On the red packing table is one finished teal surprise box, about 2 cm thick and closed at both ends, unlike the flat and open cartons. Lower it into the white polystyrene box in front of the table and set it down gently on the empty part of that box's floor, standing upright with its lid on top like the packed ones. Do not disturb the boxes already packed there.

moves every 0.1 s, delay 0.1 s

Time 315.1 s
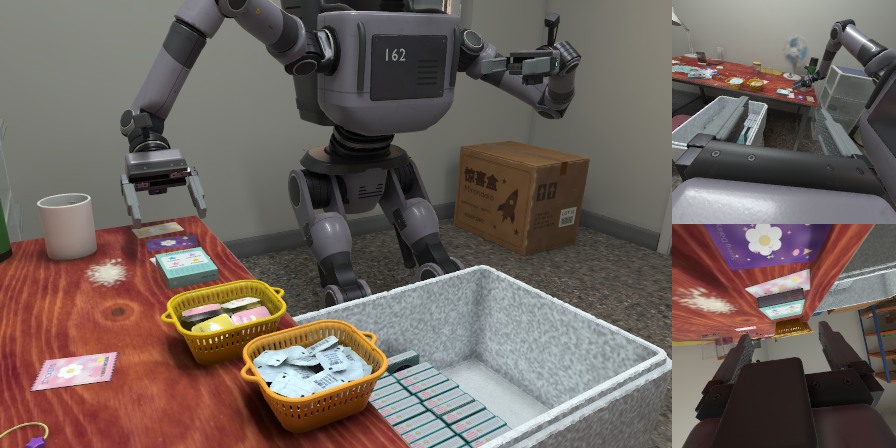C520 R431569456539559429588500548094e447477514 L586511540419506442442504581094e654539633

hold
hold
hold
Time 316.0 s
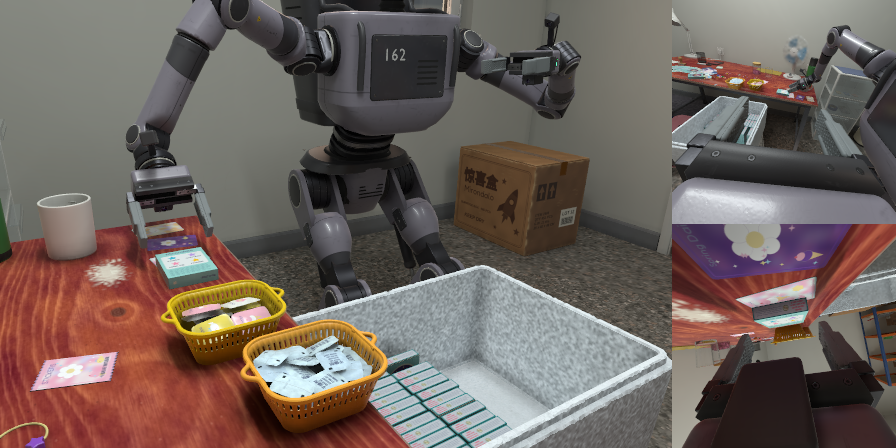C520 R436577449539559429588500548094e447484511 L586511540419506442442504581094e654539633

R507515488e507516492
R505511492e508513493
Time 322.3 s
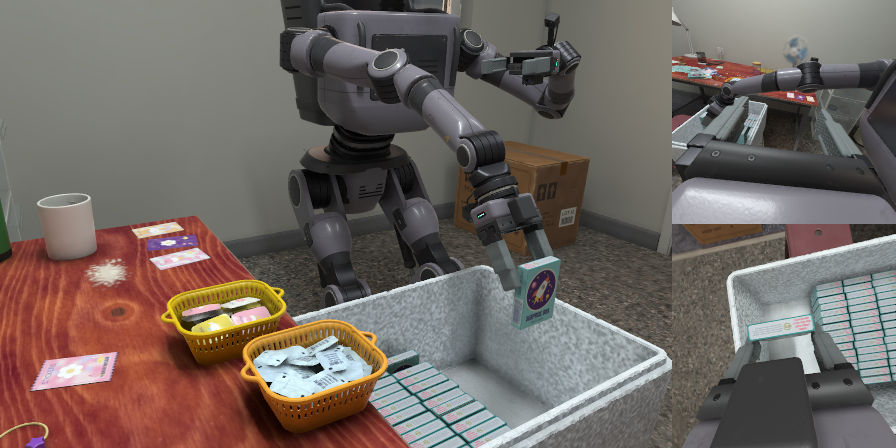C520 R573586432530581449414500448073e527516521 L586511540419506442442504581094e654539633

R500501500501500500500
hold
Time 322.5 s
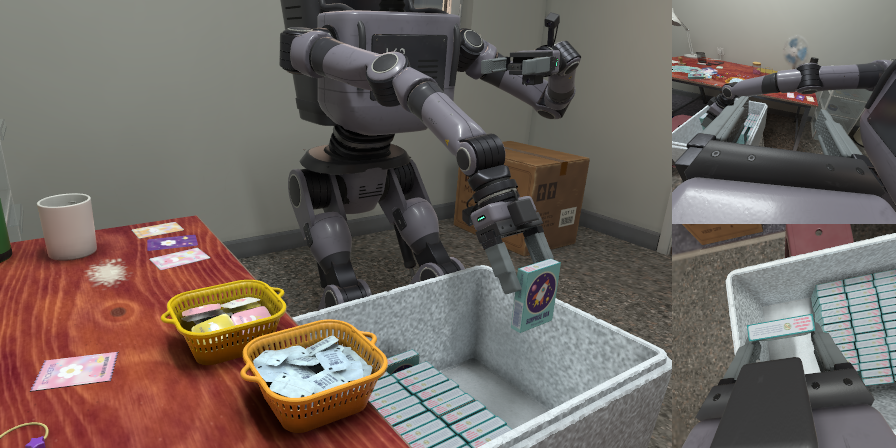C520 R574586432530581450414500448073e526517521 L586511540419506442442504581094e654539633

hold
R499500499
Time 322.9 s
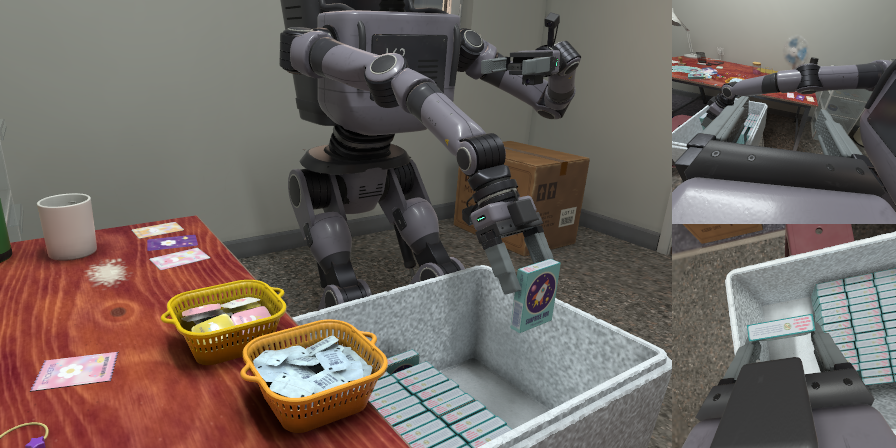C520 R573586432530581450414500448073e526517520 L586511540419506442442504581094e654539633

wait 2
R500503500e501502501 L500503500e500503500
R500507500e501507501 L500508500e500508500
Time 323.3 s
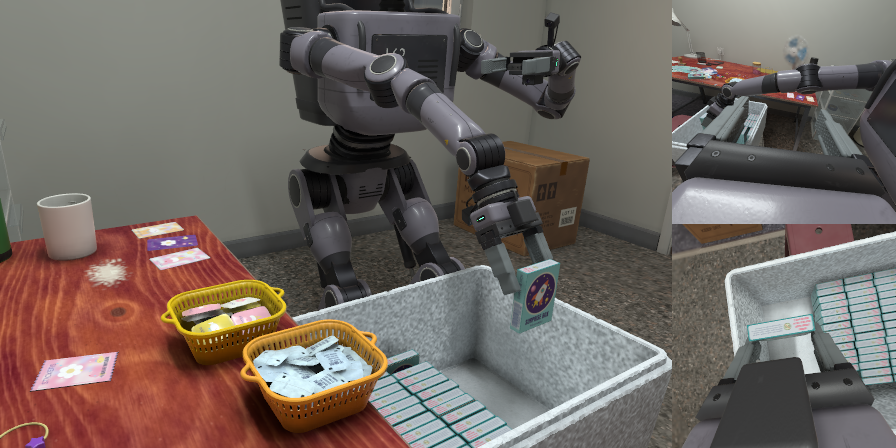C520 R573586432530581450414500448073e526517520 L586511540419506442442504581094e654539633

R501513500e501512501 L500513500e500513500
R501518500e501517500 L500517500e500518500
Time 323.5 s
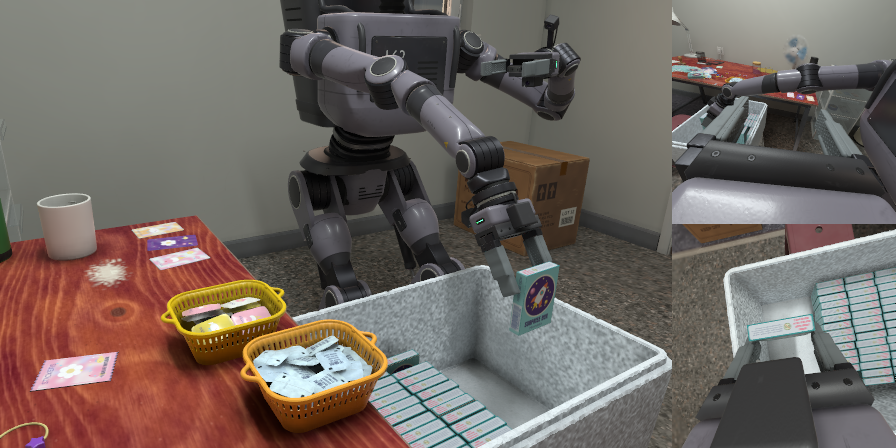C520 R573588432530581450414500448073e526520520 L586513540419506442442504581094e654542633

R500522500e500522500 L500522500e500522500
R500526500e497527499 L500526500e499524502
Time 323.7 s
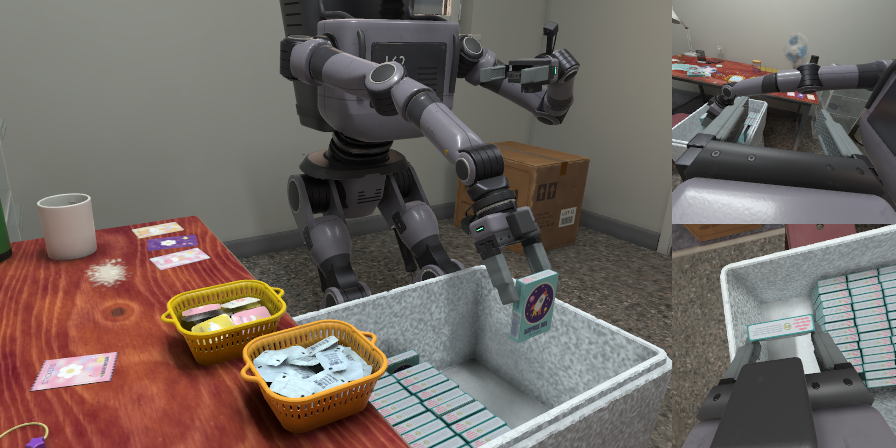C520 R573593432530581450414500448073e526525520 L586517540419506442442504581094e654547633

R500528500e496529498 L500527500e498524502
R500524499e498525499 L500524500e499523501
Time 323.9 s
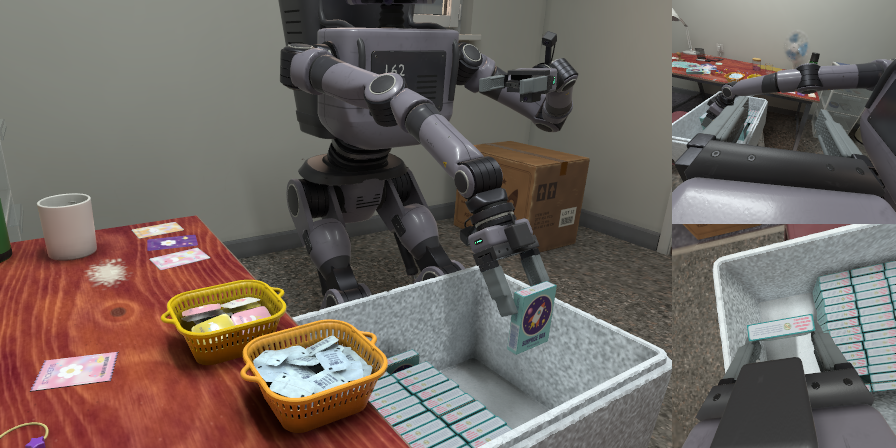C520 R573599432530581450414500448073e525531520 L586523540419506442442504581094e654552634

R501523500e500523500 L500523500e500523500
R500522500e501522500 L500522500e500522500
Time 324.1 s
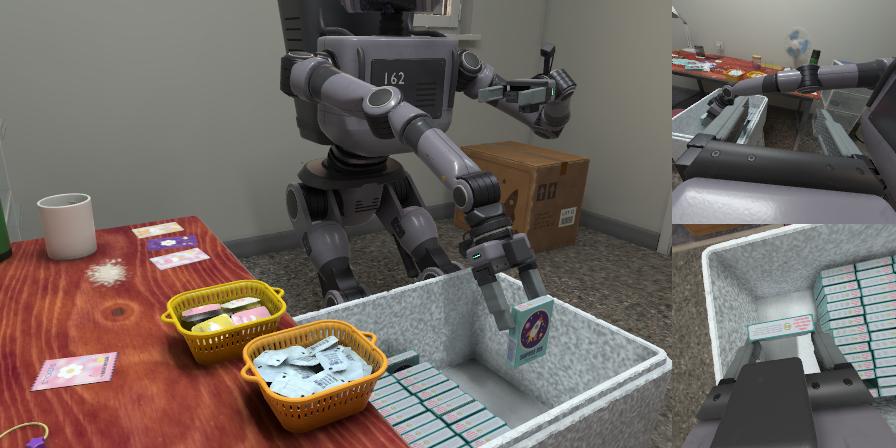C520 R573604432530581450414500448073e525536520 L586528540419506442442504581094e654557634

R500522500e501522500 L500522500e500522500
R500521500e501521500 L500522500e500522500
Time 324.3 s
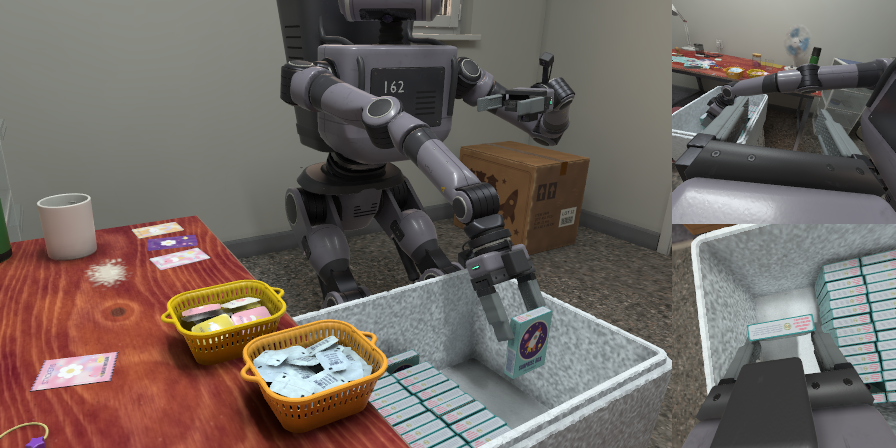C520 R573609432530581450414500448073e525541520 L586533540419506442442504581094e654562633

R500522500e501521500 L500522500e500522500
R500522500e501522500 L500522500e500522500
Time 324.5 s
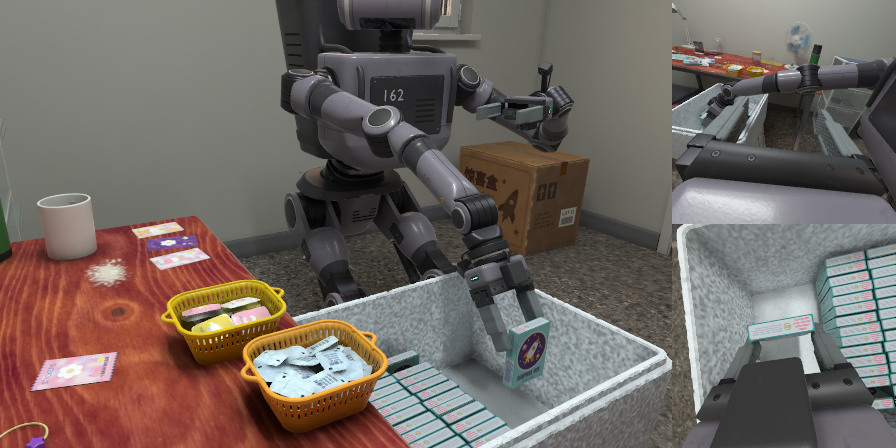C520 R573613432530581450414500448073e525546520 L586538540419506442442504581094e654567633

R500523500e500523500 L500523500e500522500
R501523500e500523500 L500522500e500522500
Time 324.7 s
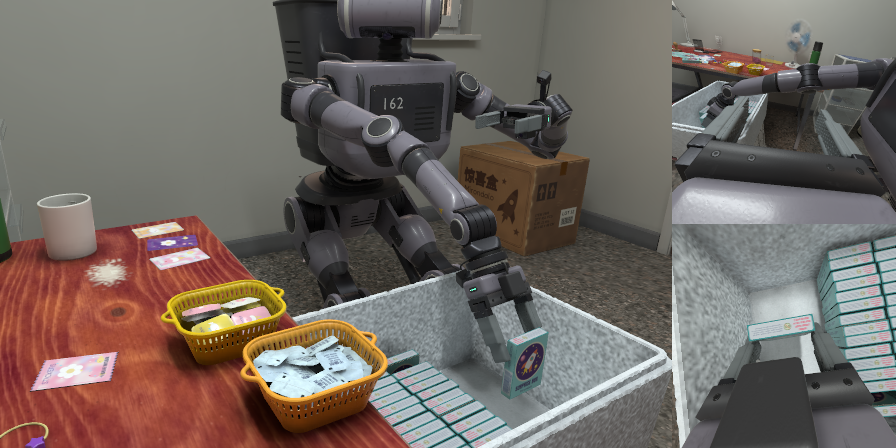C520 R573618432530581450414500448073e525551520 L586543540419506442442504581094e654571634

R500523500e500522500 L500522500e500523500
R500523500e500523500 L500523500e499523500
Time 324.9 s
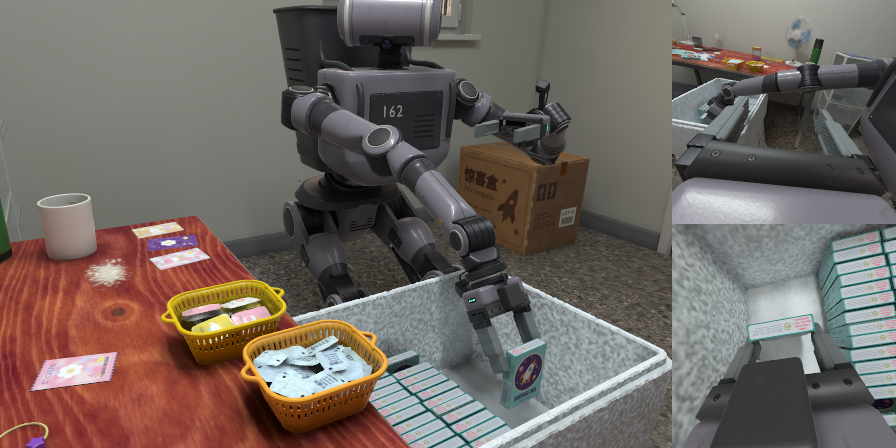C520 R573623432530581450414500448073e525556520 L586548540419506442442504581094e654576633

R500521500e500522500 L500522500e500522500
R500520500e501520500 L500521500e500521500
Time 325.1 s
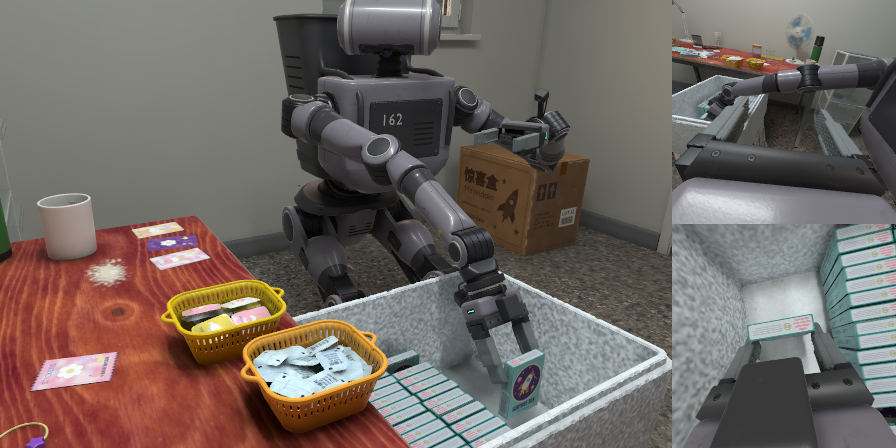C520 R573628432530581450414500448073e525561520 L586553540419506442442504581094e654581634

R500520500e501520501 L500520500e500521500
R500519500e502518501 L500519500e501520499
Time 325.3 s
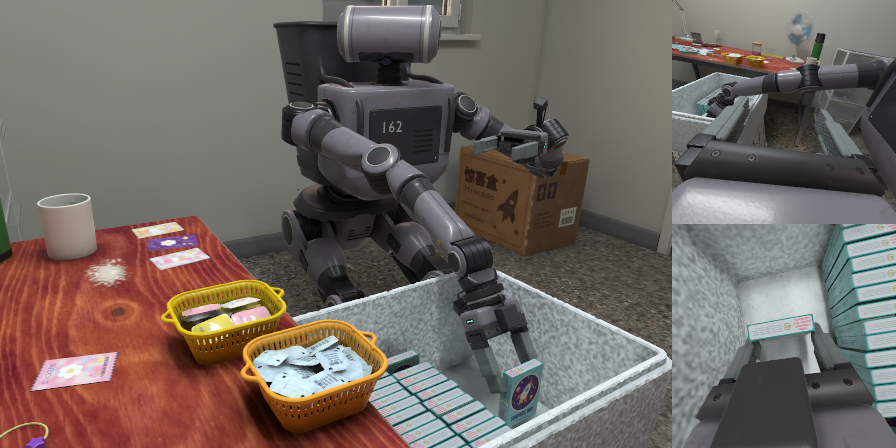C520 R573632432530581450414500448073e525565520 L586557540419506442442504581094e654586633

R500515500e504514502 L500514500e501517498
R501508500e503508501 L500508500e501511498
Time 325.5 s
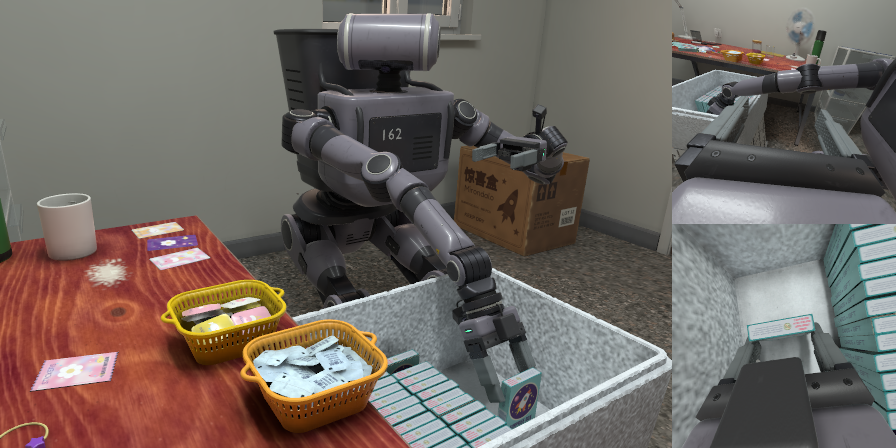C520 R573637432530581450414500448073e526568520 L586561540419506442442504581094e654590633

L500503500
hold
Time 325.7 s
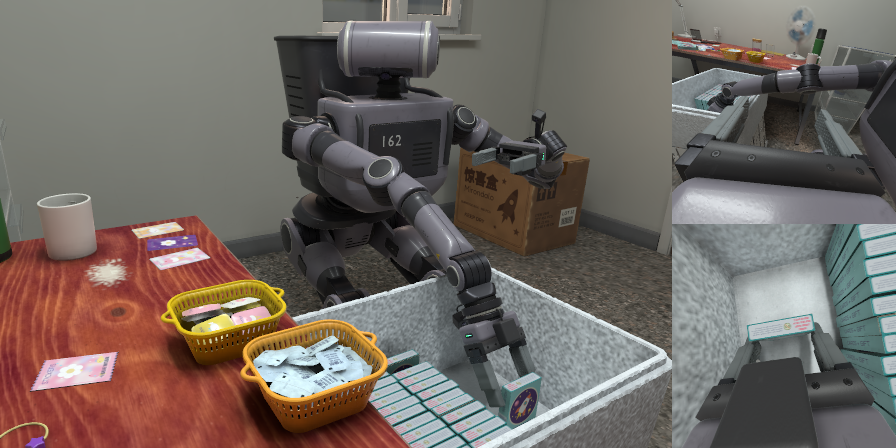C520 R574637432530581449414500448073e526569521 L586562540419506442442504581094e654591633

hold
hold
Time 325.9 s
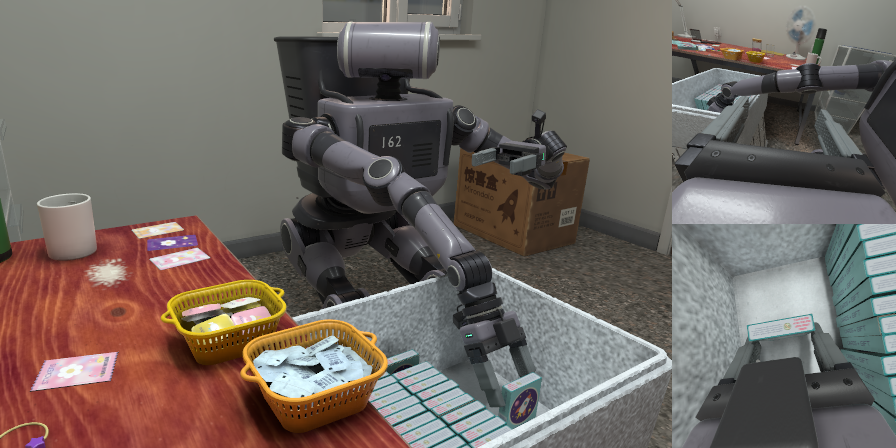C520 R574637432530581449414499448073e526569521 L586562540419506442442504581094e654591633

R499503500500500500521
hold
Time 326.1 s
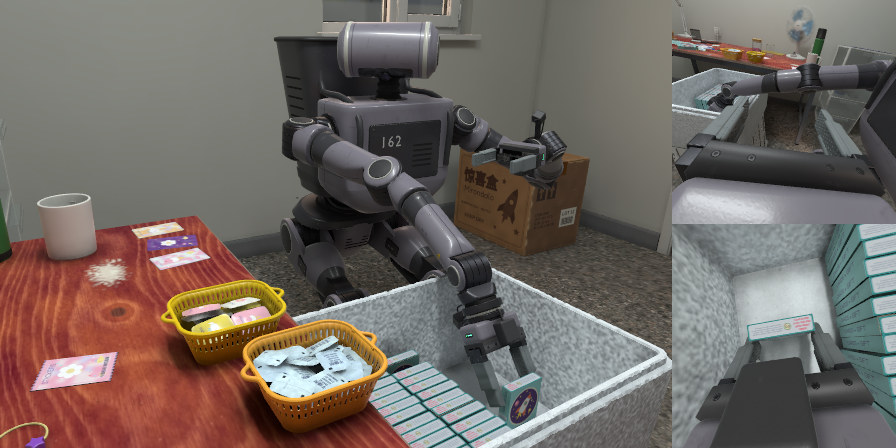C520 R574637432530581449414499448073e527569521 L586562540419506442442504581094e654591633

hold
hold
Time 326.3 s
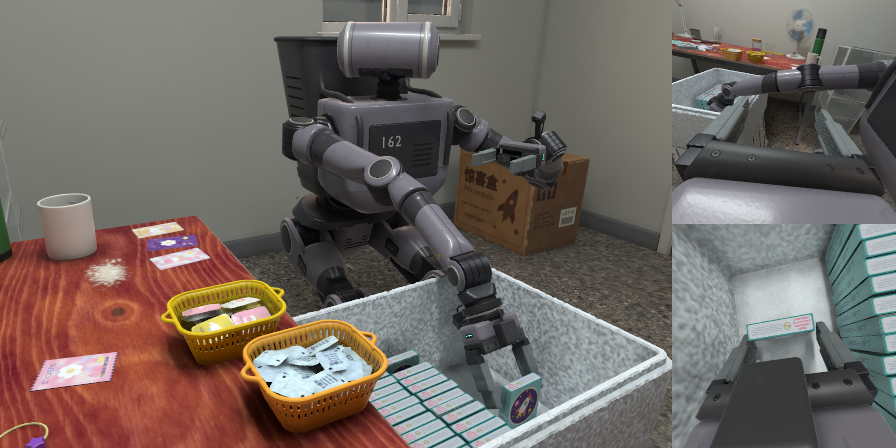C520 R573638432530581449414499448094e527569521 L586562540419506442442504581094e654591633

R500499500
R500493500
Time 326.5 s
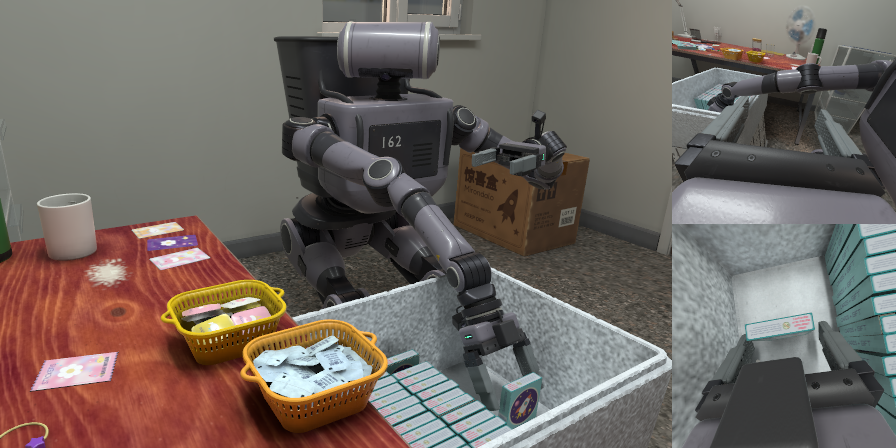C520 R573638432530581449414499448094e526569521 L586562540419506442442504581094e654591633

R500483501
R500471501
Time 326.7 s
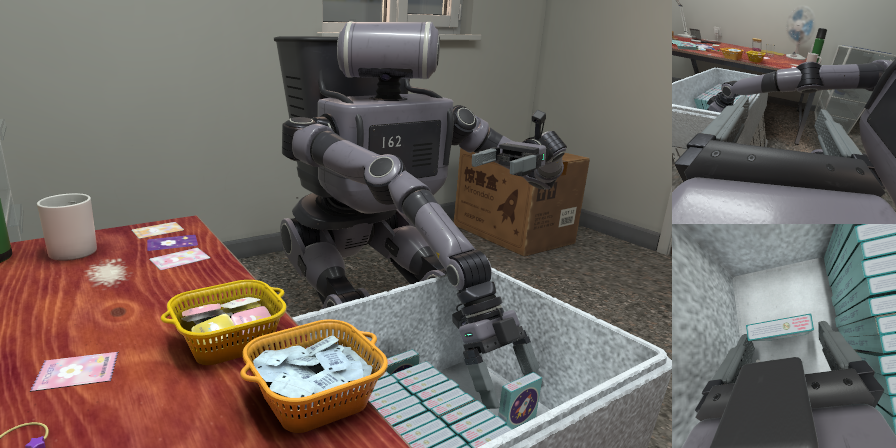C520 R573634432530581449414500448094e528565522 L586562540419506442442504581094e654591633

R500462501501500500500
R499456501502500501500
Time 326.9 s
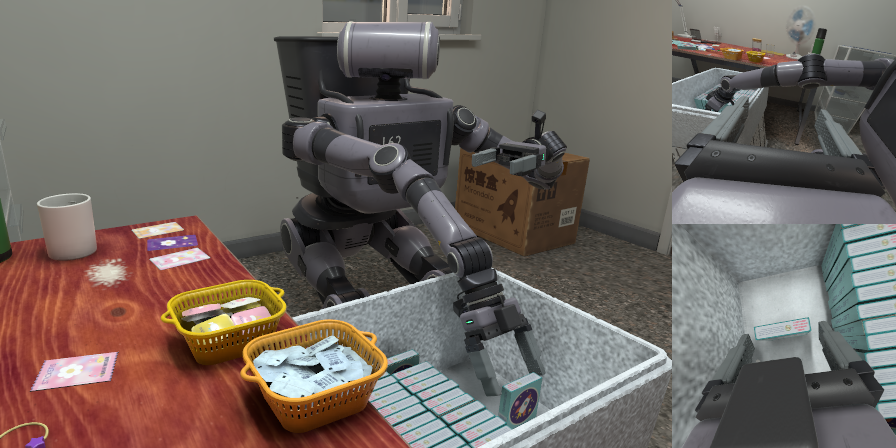C520 R573626432530581450414500448094e531559523 L586562540419506442442504581094e654591633

R498452502503500502500e503467506
R498449504504500502500e499465504
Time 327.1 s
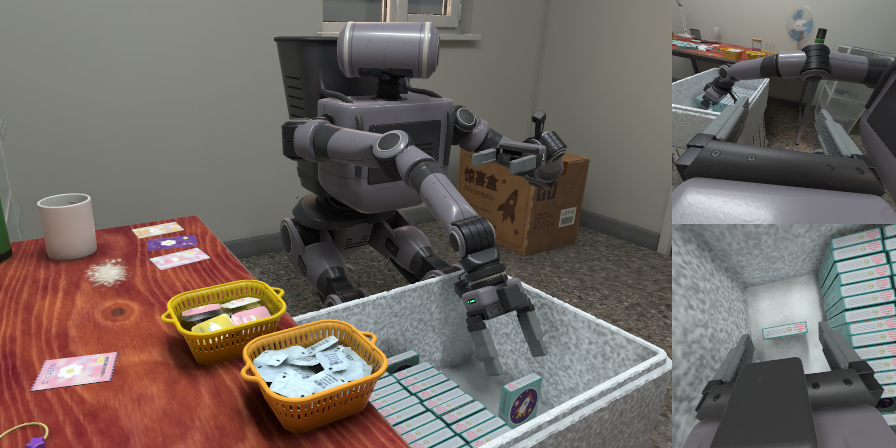C520 R573619432530582451414500448094e531556524 L586562540419506442442504581094e654591633

R496451506505500503500e497469503
R495457507504500503500e498474503
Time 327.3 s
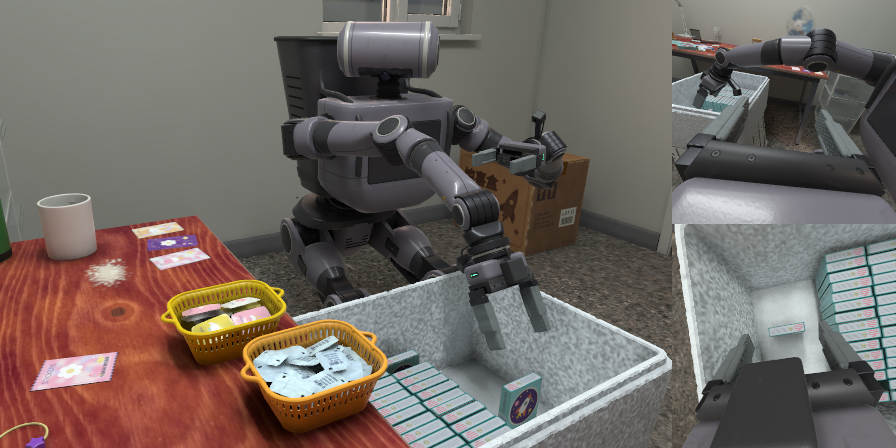C520 R572605434528584454414500448094e531545525 L586562540419506442442504581094e654591633

R496463506504500502500e496479503
R497473505e496483502
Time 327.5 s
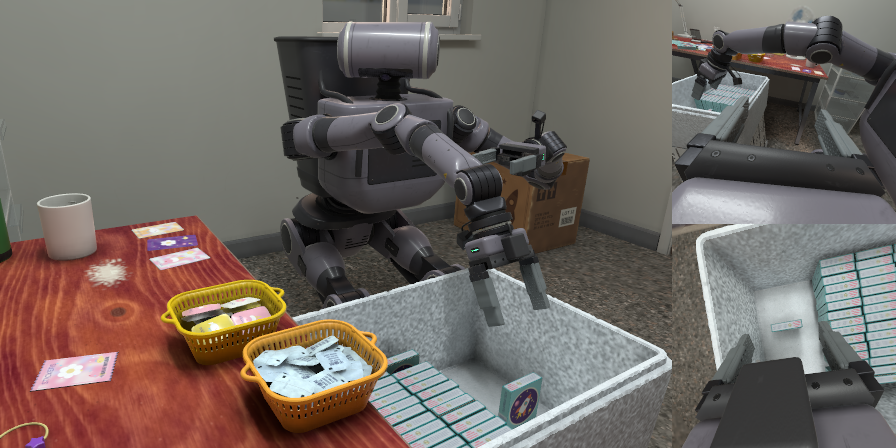C520 R572599435527585456414500448094e531542526 L586562540419506442442504581094e654591633

R497483504501500501500e497486502
R499493503
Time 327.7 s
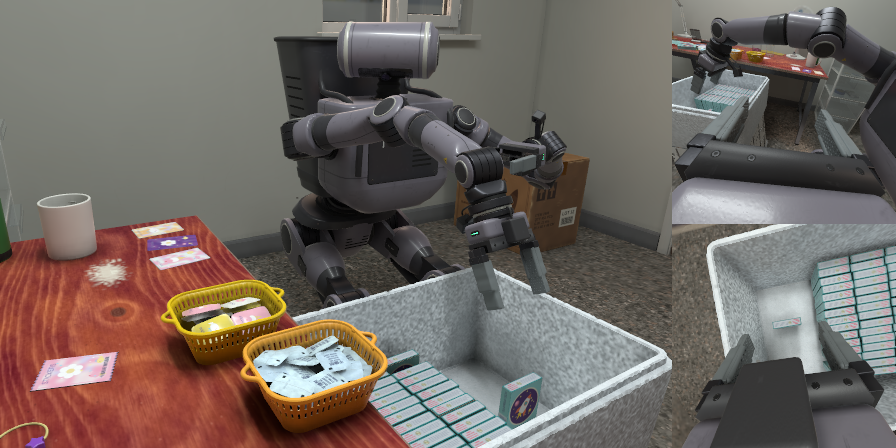C520 R571593436526586457414500448094e530537526 L586562540419506442442504581094e654591633

hold
R500501500
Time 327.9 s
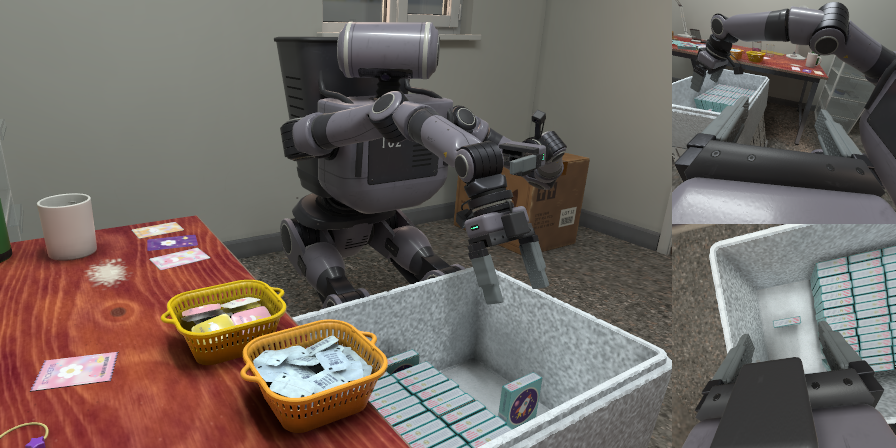C520 R571592436526586457414500448094e530536527 L586562540419506442442504581094e654591633

hold
hold
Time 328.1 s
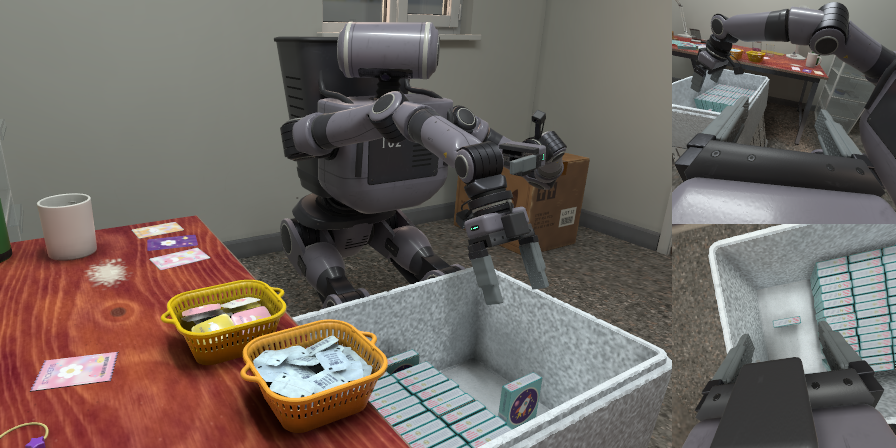C520 R571592436526587457414500448094e530536527 L586562540419506442442504581094e654591633

hold
hold
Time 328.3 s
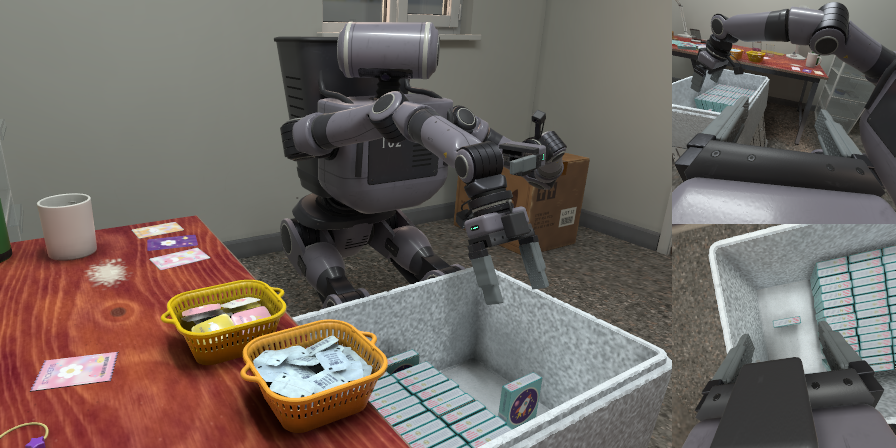C520 R571592436526587457414500448094e530536527 L586562540419506442442504581094e654591633

hold
hold
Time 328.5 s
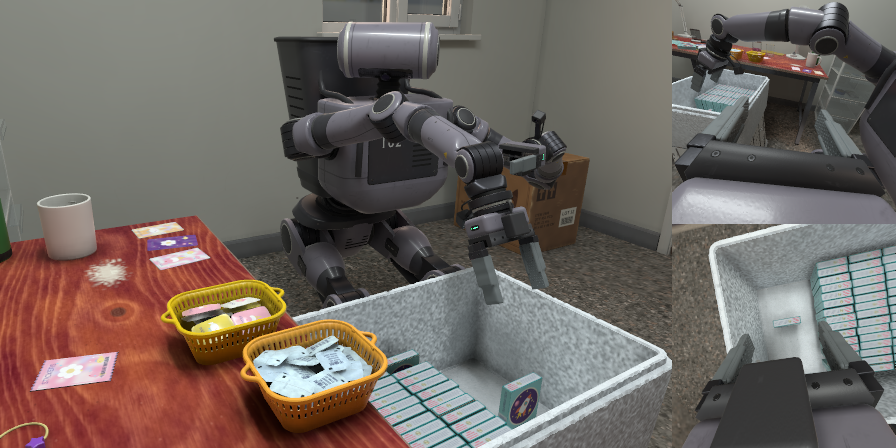C520 R571592436526587457414500448094e530536527 L586562540419506442442504581094e654591633

hold
hold
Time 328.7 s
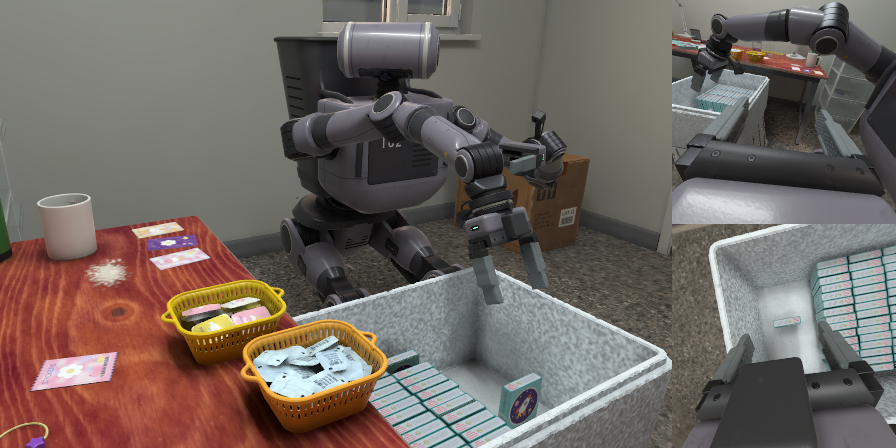C520 R571592436526587457414500448094e530536527 L586562540419506442442504581094e654591633

done
